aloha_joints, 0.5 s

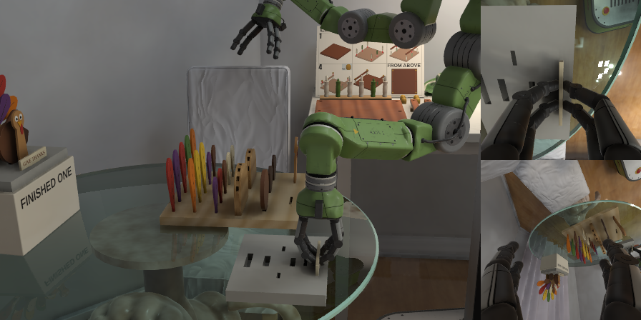R joints 44 15 63 45 104 -154 -93, 540 -439 331, 40 39 -83, -69 72 0, 126, tips 18 -74 147, 18 74 147, -18 74 147, -18 -74 147. L joints 26 12 10 80 47 -128 7, 482 383 43, 2 -2 -100, -97 23 -3, 0, tips 18 8 146, 18 -8 147, -18 -8 146, -18 9 146. Torso joints 731. Base. Camera 687 1546 651, -4 -95 -32, -100 6 -3
[0.450, 0.210, 0.180, 1.404, 0.820, -2.225, 0.118, 0.00, 0.018, 0.008, 0.146, 0.018, -0.008, 0.147, -0.018, -0.008, 0.146, -0.018, 0.009, 0.146, 0.762, 0.259, 1.094, 0.787, 1.813, -2.692, -1.622, 1.00, 0.018, -0.074, 0.147, 0.018, 0.074, 0.147, -0.018, 0.074, 0.147, -0.018, -0.074, 0.147, 0.731, 0.000, 0.000, 0.000]

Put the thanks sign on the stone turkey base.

[0.449, 0.210, 0.180, 1.403, 0.820, -2.225, 0.119, 0.05, 0.018, 0.012, 0.146, 0.018, -0.012, 0.147, -0.018, -0.012, 0.146, -0.018, 0.012, 0.146, 0.761, 0.260, 1.094, 0.787, 1.813, -2.691, -1.622, 1.00, 0.018, -0.074, 0.147, 0.018, 0.074, 0.147, -0.018, 0.074, 0.147, -0.018, -0.074, 0.147, 0.731, 0.000, 0.000, 0.000]
